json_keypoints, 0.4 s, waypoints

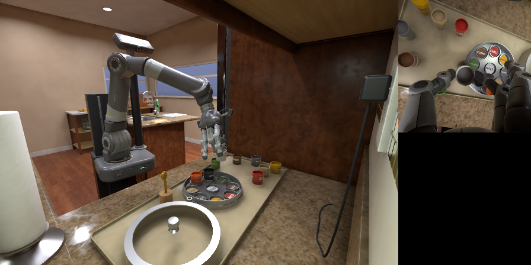R 550 296 118, 44 2 -90, 43 -88 19, 39, tips 0 -32 176, 30 96 176, 0 30 178, -30 103 173. Camera 1065 -210 371, -77 59 -24, 61 79 -1
{"arm": {"points": [497.8, 293.9, 226.1, 537.6, 322.2, 112.6, 562.8, 270.1, 123.8], "thumb": [0.0, -31.8, 175.9], "index": [30.3, 95.8, 175.6], "middle": [0.0, 30.5, 177.8], "ring": [-30.3, 103.0, 173.4]}}

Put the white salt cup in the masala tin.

{"arm": {"points": [547.1, 224.1, 223.5, 592.5, 238.6, 111.2, 605.5, 197.4, 119.8], "thumb": [0.0, -23.1, 173.5], "index": [30.3, 94.2, 176.6], "middle": [0.0, 18.1, 174.2], "ring": [-30.3, 108.3, 169.7]}}
